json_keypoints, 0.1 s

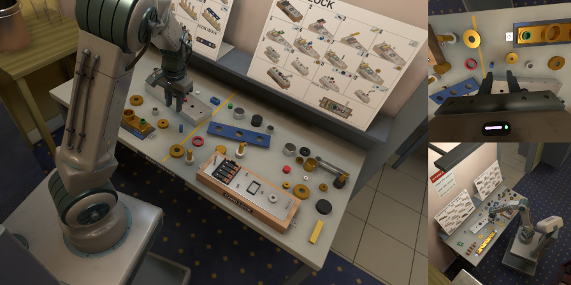R 474 -17 113, 1 0 -100, 23 97 1, 31. Base. Camera -171 -319 745, 65 15 -75, 34 -93 11
{"arm": {"points": [472.8, -17.5, 233.3, 468.6, -41.8, 113.1, 480.2, 7.6, 113.4]}, "base": [0.0, 0.0, 0.000]}

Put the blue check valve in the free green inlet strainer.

{"arm": {"points": [472.8, -42.6, 197.2, 467.5, -66.9, 77.1, 479.2, -17.6, 77.3]}}
